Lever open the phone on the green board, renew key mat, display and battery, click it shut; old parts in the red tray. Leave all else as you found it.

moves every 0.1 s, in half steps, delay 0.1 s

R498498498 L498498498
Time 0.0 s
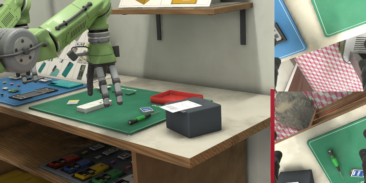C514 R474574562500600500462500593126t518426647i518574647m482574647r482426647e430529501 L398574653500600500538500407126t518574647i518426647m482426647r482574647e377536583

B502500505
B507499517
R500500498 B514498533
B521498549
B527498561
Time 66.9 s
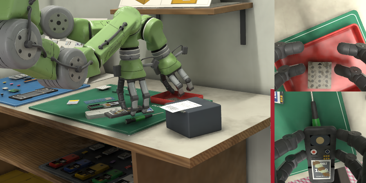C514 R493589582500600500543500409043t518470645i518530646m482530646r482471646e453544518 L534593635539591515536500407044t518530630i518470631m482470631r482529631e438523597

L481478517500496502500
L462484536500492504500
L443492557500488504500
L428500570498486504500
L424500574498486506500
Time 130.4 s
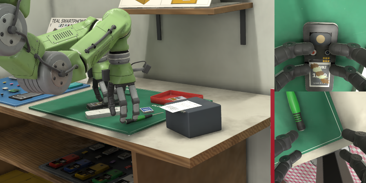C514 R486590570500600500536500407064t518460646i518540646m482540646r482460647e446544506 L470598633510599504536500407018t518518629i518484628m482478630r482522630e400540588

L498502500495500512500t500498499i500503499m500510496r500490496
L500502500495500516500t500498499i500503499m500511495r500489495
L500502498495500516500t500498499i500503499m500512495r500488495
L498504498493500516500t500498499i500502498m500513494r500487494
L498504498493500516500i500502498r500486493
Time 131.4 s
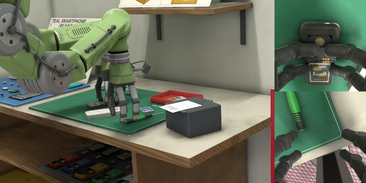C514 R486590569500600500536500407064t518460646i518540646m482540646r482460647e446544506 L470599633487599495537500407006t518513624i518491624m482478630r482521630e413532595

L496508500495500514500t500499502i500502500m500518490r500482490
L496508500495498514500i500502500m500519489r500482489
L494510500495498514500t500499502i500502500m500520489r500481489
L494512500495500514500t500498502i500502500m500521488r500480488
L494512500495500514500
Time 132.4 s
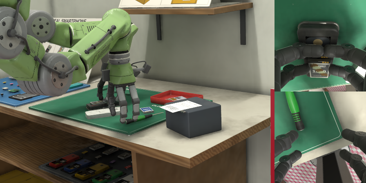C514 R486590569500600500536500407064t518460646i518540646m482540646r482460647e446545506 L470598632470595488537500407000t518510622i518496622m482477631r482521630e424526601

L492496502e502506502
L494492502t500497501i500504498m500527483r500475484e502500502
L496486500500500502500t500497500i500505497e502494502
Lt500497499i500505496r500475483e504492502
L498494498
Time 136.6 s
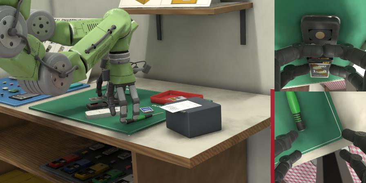C514 R486590570500600500536500407064t518460646i518540646m482540646r482460647e446544506 L469594633468594488537500407000t518510624i518496622m482478630r482521630e423525601

Lt500506502i500492503m500510495r500490495
L498498500t500500499i500500499m500514493r500486493
Li500503498m500513493r500487493
Li500502499r500487494
Lt500500501m500513494r500488494
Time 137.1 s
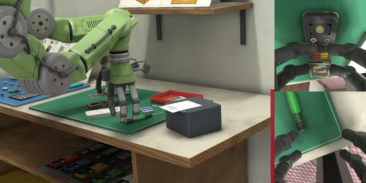C514 R486590570500600500536500407064t518460646i518540646m482540646r482460647e446544506 L469592633468594488537500407010t518515627i518489625m482478630r482521630e423523600

Lt500501501m500512494
L498498498500500498500i500499501
L496494500502500492500
L494490504507500484500
L494488504509500476500
L492486504509500472500
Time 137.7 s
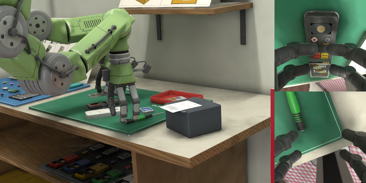C514 R486590570500600500536500407064t518460646i518540646m482540646r482460647e446544506 L469591633473596490537500407010t518515627i518489626m482478630r482521630e420525599

L492484504511500473500
L494486504511500475500
L496488504507500478500
L496492502505500484500
hold
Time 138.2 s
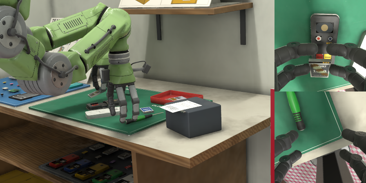C514 R486590569500600500536500407064t518460646i518540646m482540646r482460647e446544506 L468588634497600499537500407010t518515627i518489626m482478630r482521630e407533593

hold
hold
hold
hold
R496498500 L496498500
R492498502 L492498502 B501497500
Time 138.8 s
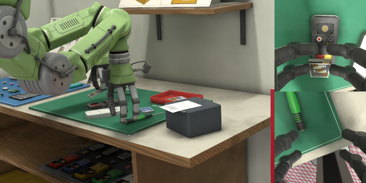C514 R486590570500600500536500407064t518460646i518540646m482540646r482460647e446544506 L468587635500600500537500407010t518515627i518489626m482478630r482521630e405534592

R486498503 L486498505 B503494500
R482500505 L482498507 B504491500
R480500507 L478498507 B505489499
R476500509 L476500507 B505487499
R474500509 L474500507 B506487499
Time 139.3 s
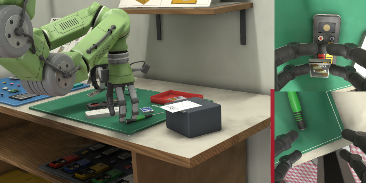C514 R485590570500600500536500407064t518460646i518540646m482540646r482460647e449545504 L468587635500600500537500407010t518515627i518489626m482478630r482521630e406534590

R476500507 L474498507 B505488500
R478498507 L476498507 B504490500
R482498505 L482498507 B503493499
R488498503 L488498503 B502496499
hold
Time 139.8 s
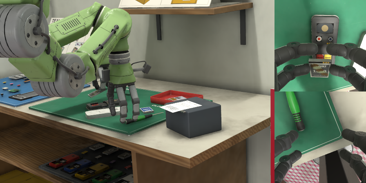C514 R486590569500600500536500407064t518460646i518540646m482540646r482460647e454545501 L468587635500600500536500407010t518515627i518489626m482478630r482521630e408535587

hold
hold
hold
hold
hold
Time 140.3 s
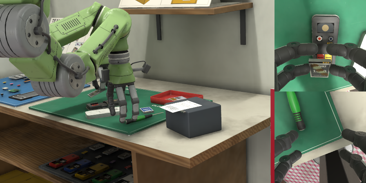C514 R485590570500600500536500407064t518460646i518540646m482540646r482460647e455545501 L468587635500600500536500407010t518515627i518489626m482478630r482521630e408535587

hold
hold
hold
hold
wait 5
L510500499500482500500
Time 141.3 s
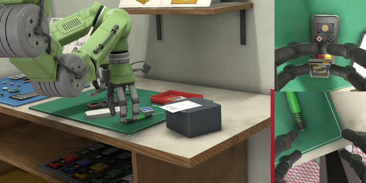C514 R486590570500600500536500407064t518460646i518540646m482540646r482460647e455545501 L468587635500600500536500407010t518515627i518489626m482478630r482521630e408535587

L524500497500464500500
L536500496500446500500
L542500496500436500500
L548502495500428500500
L550502495502426500500
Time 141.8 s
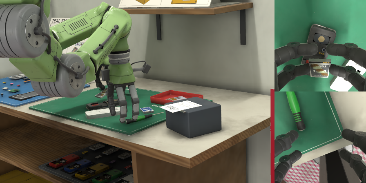C514 R486590570500600500536500407064t518460646i518540646m482540646r482460647e455545501 L475588634499600499567500425010t518515627i518489626m482478630r482521630e414536589

L550500495502424500500
L550500495500424500500
L548500495500424498500
L548502497500424498500
L548502497500424498500
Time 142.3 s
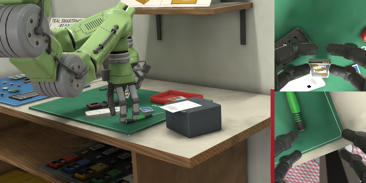C514 R486590569500600500536500407064t518460646i518540646m482540646r482460647e455545501 L490589633499600499600501491010t518515627i518489626m482478630r482521630e427536594

L550500495500424500500
L550500495500424500500
L550500495500424498500
L548502495500424498500
L548500495500424498500
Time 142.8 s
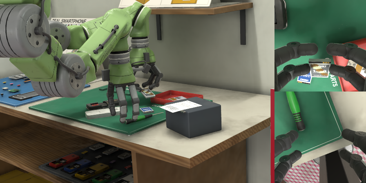C514 R486590569500600500536500407064t518460646i518540646m482540646r482460647e454545501 L504589632500600498582501557010t518515627i518489626m482478630r482521630e437533596

L548500497500424498500
L548500497500426500500
L542500496500434500500
L534500496500444498500
L524500497500458498500
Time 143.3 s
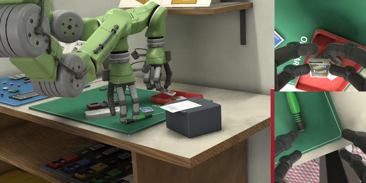C514 R486590569500600500536500407064t518460646i518540646m482540646r482460647e454545501 L516590632500600498532502595010t518515627i518489626m482478630r482521630e447525598

L516498497500472498500
L506498498500486498500
hold
L498498500
hold
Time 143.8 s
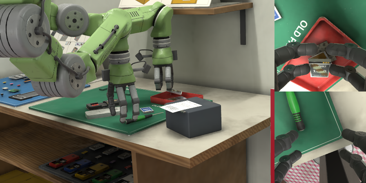C514 R486590569500600500536500407064t518460646i518540646m482540646r482460647e454545501 L520590632501600498515501599010t518515627i518489626m482478630r482521630e449523599

hold
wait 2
L496498498
L494498498
hold
L496498500
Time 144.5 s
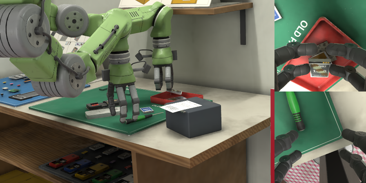C514 R486590569500600500536500407064t518460646i518540646m482540646r482460647e454545501 L519590631502600498515501599010t518515627i518489626m482478630r482521630e449523599

hold
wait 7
L496508500
L496518500
L496518498
L498510498
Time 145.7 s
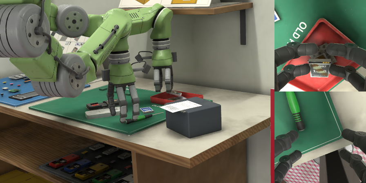C514 R486590569500600500536500407064t518460646i518540646m482540646r482460647e454545501 L519593632502600498515501599010t518515627i518489626m482478630r482521630e449523599

L498504500
L498500500
hold
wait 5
Lt500501500i500498500m500510495r500490495
Lt500505502i500493503m500504498r500496498
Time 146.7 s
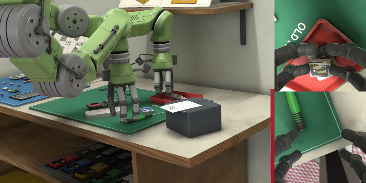C514 R486590569500600500536500407064t518460646i518540646m482540646r482460647e454545501 L519594632502600498515501599011t518515627i518489626m482478630r482521630e449523599

Lt500509503i500488504m500498500r500502500
Lt500509503i500488504m500497500r500504500
Lm500496500r500505500
Lr500503501
Lm500499500
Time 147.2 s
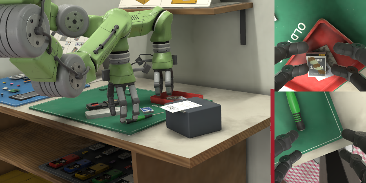C514 R486590569500600500536500407064t518460646i518540646m482540646r482460647e454545501 L519594632502600498515501599034t518525631i518476631m482475630r482525630e449523599

Li500499500
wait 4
L496494498
L496488498
L496486496500492502500
L491490487500478504500
L487494477500462504500
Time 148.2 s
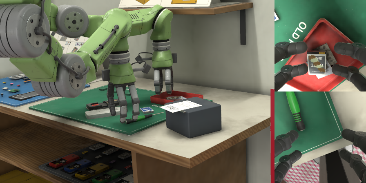C514 R486590569500600500536500407064t518460646i518540646m482540646r482460647e454545501 L519592631501600498511502599035t518526631i518475631m482474630r482526631e449524598

L484498469500446506500
L482498465500436508500
L480496463500432508500
L478498463498430508500
L478498463496428508500
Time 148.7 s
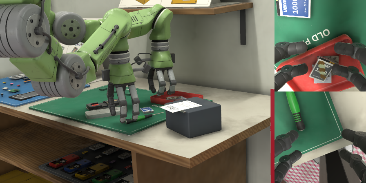C514 R486590569500600500536500407064t518460646i518540646m482540646r482460647e454545501 L516592624497600498465501594035t518526631i518475631m482474630r482526631e447529594

L480498463494428508500
L480498463494428506500
L480498463494428506500
L478498463494430506500
L478496463492430504500
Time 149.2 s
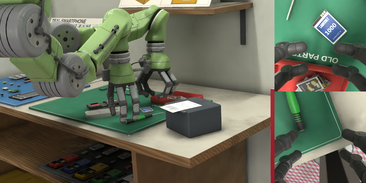C514 R486590569500600500536500407064t518460646i518540646m482540646r482460647e454545501 L511592614495599490415501552035t518526631i518475631m482474630r482526631e443535591

L478498463490428503500
L478498463490430501500
L480498465492432502500
L483508471494446502500
L489524483496466500500
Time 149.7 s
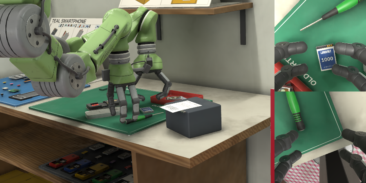C514 R486590569500600500536500407064t518460646i518540646m482540646r482460647e455545501 L506591603503598481401500485035t518526631i518475631m482474630r482526631e433546586

L494526492496484500500
L496512498498496500500
hold
hold
L498500498
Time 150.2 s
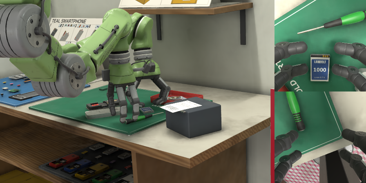C514 R486590569500600500536500407064t518460646i518540646m482540646r482460647e455545501 L505595602505598480403500475035t518526631i518475631m482474630r482526631e431548586

L498510498
L498518500
L498518500
L498514500
L498510500
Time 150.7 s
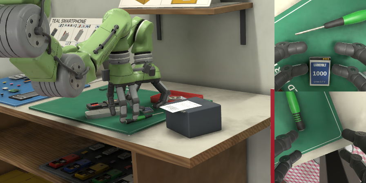C514 R486590569500600500536500407064t518460646i518540646m482540646r482460647e455545501 L505599602505598480403500475035t518526631i518475631m482474630r482526631e431549586

L496506500
hold
L498500498
hold
hold
Lt500497500i500503500m500503500r500497500
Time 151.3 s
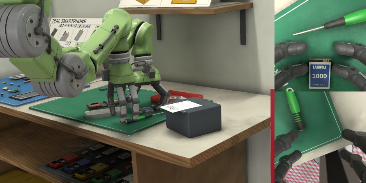C514 R486590569500600500536500407064t518460646i518540646m482540646r482460647e455545501 L505600601505598480403500475035t518526631i518475631m482474630r482526631e431549586

Lt500491500i500508500m500508500r500491500
Lt500488500i500512500m500512500r500488500
Lt500501499i500501499m500501499r500498498
Lt500503498i500501497m500504497r500496496
Lt500504499i500499498
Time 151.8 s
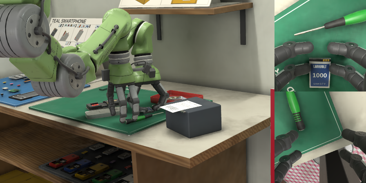C514 R486590569500600500536500407064t518460646i518540646m482540646r482460647e454545501 L505600601505598480403500475023t518520630i518482630m482478630r482522631e431549586

Lr500496498
Lt500499500i500501500m500505498r500495498
hold
hold
hold
L498500500
L498502500
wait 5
L498494500
L498486500t500499499i500503499m500507497r500492497
L496478502500510500500t500498499m500508497
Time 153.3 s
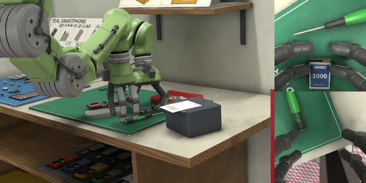C514 R486590569500600500536500407064t518460646i518540646m482540646r482460647e455545501 L505600602505598480403500475021t518520629i518483628m482478630r482522630e431549586

L492476506500522500500
L487480509500544498500i500501499
L483490515498564498500
L481496517498576500500
L481498519498578500500
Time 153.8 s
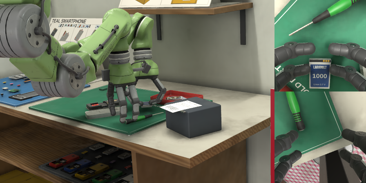C514 R486590569500600500536500407064t518460646i518540646m482540646r482460647e455545501 L502595604500598479400501505016t518518628i518486627m482478630r482522630e432546587

L481498519498580500500
L479496517500580500500
L479496517500578500500
L479496517498578500500
L479496517498580502500
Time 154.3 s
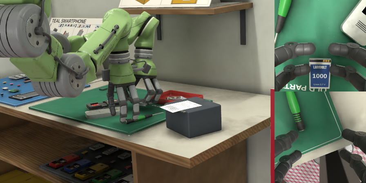C514 R486590569500600500536500407064t518460646i518540646m482540646r482460647e454545501 L497595609484597484433501574016t518518628i518486627m482478630r482522630e436539589

L479498515500580502500
L479498515500580502500
L477498515500578502500
L477496517500578500500
L477496517498580502500
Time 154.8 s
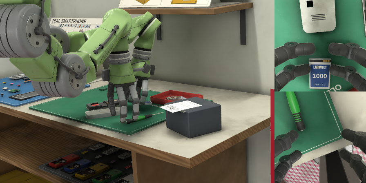C514 R486590569500600500536500407064t518460646i518540646m482540646r482460647e455545501 L492595614476597496491502600016t518518628i518486627m482478630r482522630e435536587

L479496517500580502500
Re500502502 L479498515500578502500e473498485
L477498515500578502500
L477498517500578502500
L475498517502578502500
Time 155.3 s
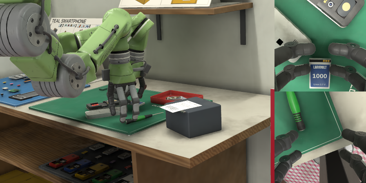C514 R486590569500600500536500407064t518460646i518540646m482540646r482460647e455545501 L486594619479597514565503576016t518518628i518486627m482478630r482522630e426537583

L477496517502578502500
L477498517502580502500
L477498517502580500500
L475498517502578500500
L475498517502578502500
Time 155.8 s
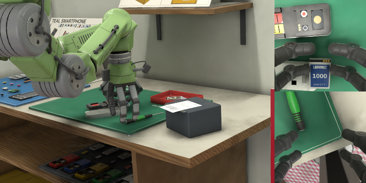C514 R486590569500600500536500407064t518460646i518540646m482540646r482460647e455545501 L481594624491596525598504521016t518518628i518486627m482478630r482522630e415540579

L475498519502578502500
L475498519502578500500
L477498519502578500500
L477498519502578500500
L477496519502576500500
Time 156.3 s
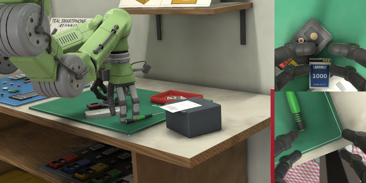C514 R486590569500600500536500407064t518460646i518540646m482540646r482460647e455545501 L475593629512596526584505446016t518518628i518486627m482478630r482522630e400543576

L477498517502572500500
L483498513502560500500
L487498511502546500500
L490498507500532500500
L492500504500522500500
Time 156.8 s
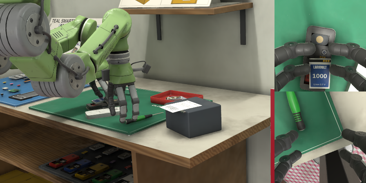C514 R486590570500600500536500407064t518460646i518540646m482540646r482460647e455545501 L471593633523596518546506412016t518518628i518486627m482478630r482522630e395543576

L496498502500512500500
L498498500
hold
L498500498500500500500
hold
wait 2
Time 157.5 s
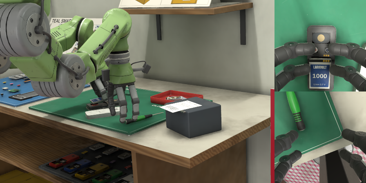C514 R486590570500600500536500407064t518460646i518540646m482540646r482460647e455545501 L470593633525596515537505407016t518518628i518486627m482478630r482522630e395543576

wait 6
L498504498
L498508498500498502500
L498510498
L498508498
L498504498
L500500496
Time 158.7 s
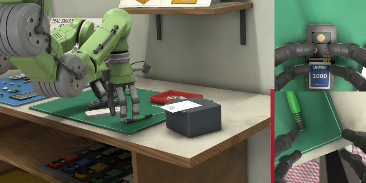C514 R486590570500600500536500407064t518460646i518540646m482540646r482460647e455545501 L470595633524596515538505407016t518518628i518486627m482478630r482522630e395543576

L498498496
L496498498
L496500498498500502500
hold
L500500500496500504500
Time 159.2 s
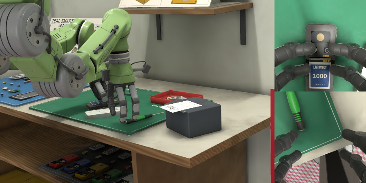C514 R486590569500600500536500407064t518460646i518540646m482540646r482460647e455545501 L470596633524596515538505407016t518518628i518486627m482478630r482522630e395543576

L500502500496500504500
L500502500496500504500
L498502498496500504500
L498500500496500502500
L500500500496500502500
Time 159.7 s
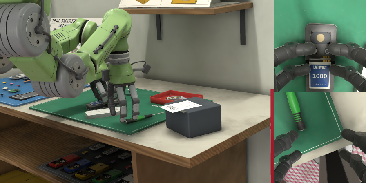C514 R486590570500600500536500407064t518460646i518540646m482540646r482460647e455545501 L470596633520597511537503407016t518518628i518486627m482478630r482522630e397542578

L500502498496500504500
L500502498496500504500
L498502498
hold
hold
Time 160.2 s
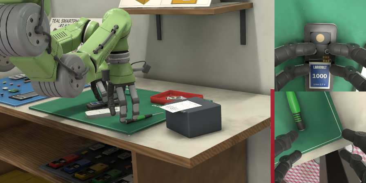C514 R486590570500600500536500407064t518460646i518540646m482540646r482460647e455545501 L470597633518598508537500407016t518518628i518486627m482478630r482522630e399542580

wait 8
Lt500501500i500499500m500507497
Lt500502501i500496502m500504499r500496499
Lt500504502i500493503m500501500r500499500
Lt500504502i500492503m500499500r500501500
hold
Li500497501m500499501r500502501
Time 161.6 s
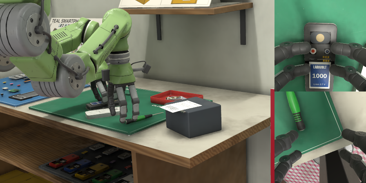C514 R486590569500600500536500407064t518460646i518540646m482540646r482460647e455545501 L470597633518598508537500407027t518522630i518479630m482478630r482522630e399542580

Lm500499501
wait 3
L498496500r500499500
L496494498
L494494498498500504500
L490496495496500508500
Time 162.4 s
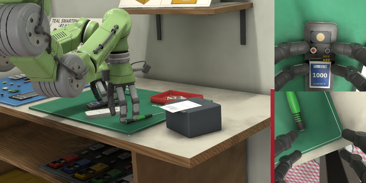C514 R486590570500600500536500407064t518460646i518540646m482540646r482460647e455545501 L469597633518598508538500407030t518523630i518477630m482477631r482523631e398542579

L488496495495500510500
L486498493497500510500
L486498493497500510500
L486498491495500510500
L486498493495500510500
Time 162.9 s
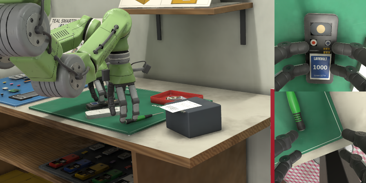C514 R486590570500600500536500407064t518460646i518540646m482540646r482460647e455545501 L466596632510599505538500407030t518523630i518477630m482477631r482523631e400540580

L486498495495500510500
L486498495495500510500
L486498493495500510500
L490498493498500508500
L494498496
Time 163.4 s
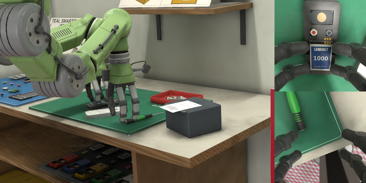C514 R486590570500600500536500407064t518460646i518540646m482540646r482460647e455545501 L463596630502600500538500407030t518523630i518477630m482477631r482523631e402538582

hold
hold
hold
L498502500t500495500i500505500m500505500r500495500
L498504500
L498506498i500505500m500505500r500495500
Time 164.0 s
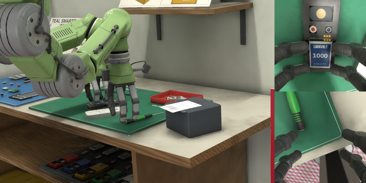C514 R486590569500600500536500407064t518460646i518540646m482540646r482460647e455545501 L462596630500600500538500407028t518522630i518478631m482477631r482522631e402537582

L500508498t500498500i500505500m500505500r500495500
L500510498t500498500i500504500m500505500
L498512498t500498500r500497500
L498514498t500501500i500501500m500501500
L498516500t500499499i500504498m500504498r500495498
